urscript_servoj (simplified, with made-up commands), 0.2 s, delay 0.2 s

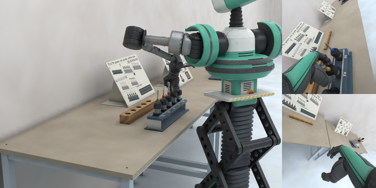R joints 130 118 -115 129 77 -71 8, 357 -420 1062, 0 1 -100, 100 9 0, 58, tips 15 10 124, 24 83 125, 6 83 125, -10 40 66, -22 40 59. L joints 106 52 -126 133 37 -56 86, 391 107 934, -1 0 -100, -96 27 1, 35, tips 17 -21 124, 24 -70 125, 7 -70 126, -10 -43 56, -22 -41 51. Torso joints 321. Base. Camera -1479 1286 1473, 86 -45 -24, -46 -89 0
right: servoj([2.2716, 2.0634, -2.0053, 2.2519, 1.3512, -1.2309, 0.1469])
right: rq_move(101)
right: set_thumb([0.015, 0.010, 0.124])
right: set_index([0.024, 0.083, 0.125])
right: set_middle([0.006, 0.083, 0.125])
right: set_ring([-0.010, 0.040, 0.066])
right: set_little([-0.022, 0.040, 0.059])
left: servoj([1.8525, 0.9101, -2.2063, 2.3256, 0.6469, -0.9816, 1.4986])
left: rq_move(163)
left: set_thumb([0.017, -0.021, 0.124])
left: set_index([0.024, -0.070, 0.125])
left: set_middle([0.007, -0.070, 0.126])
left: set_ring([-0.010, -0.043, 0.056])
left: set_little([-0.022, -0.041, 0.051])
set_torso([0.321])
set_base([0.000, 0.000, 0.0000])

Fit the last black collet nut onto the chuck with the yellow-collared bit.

right: servoj([2.2709, 2.0661, -2.0046, 2.2531, 1.3507, -1.2312, 0.1457])
right: rq_move(100)
right: set_little([-0.021, 0.040, 0.059])
left: servoj([2.0584, 0.9441, -2.4265, 2.2105, 1.0974, -0.4258, 0.5835])
left: rq_move(202)
left: set_thumb([0.018, -0.047, 0.117])
left: set_index([0.022, -0.058, 0.122])
left: set_middle([0.006, -0.057, 0.122])
left: set_ring([-0.011, -0.042, 0.056])
left: set_little([-0.021, -0.041, 0.052])
